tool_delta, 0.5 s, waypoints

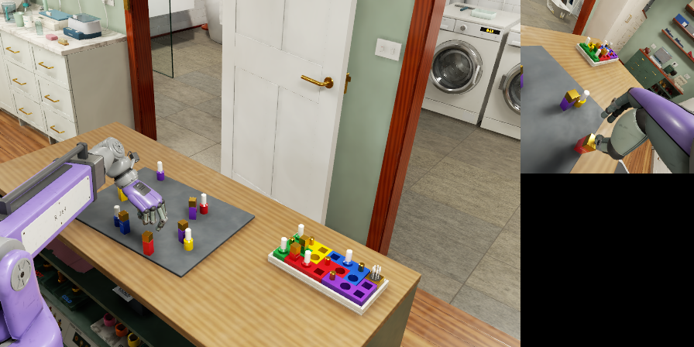R -258 860 1132, 1 100 0, 91 -1 -41, 30, tips 15 25 122, 24 70 123, 7 70 123, -9 31 79, -18 32 70. Base. Camera 982, 3 52 86, 100 -5 0

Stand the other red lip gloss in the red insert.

R494483508501500499501t500500500i500500500m500500500r500500500l501500500 B500499500
